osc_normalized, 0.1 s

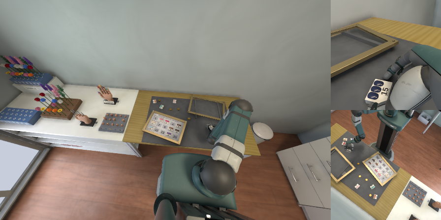R 513 -191 24, 65 24 -72, 35 -94 0, 33, tips 15 13 125, 15 80 125, 6 43 71. Base. Camera 11 181 967, 56 6 -83, 11 -99 0

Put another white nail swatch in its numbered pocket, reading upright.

[-0.001, 0.000, 0.048, -0.031, 0.025, 0.028, 0.31, 0.000, 0.000, 0.000, 0.000, 0.000, 0.000, 0.000, 0.000, 0.000, 0.000, 0.000, 0.000]
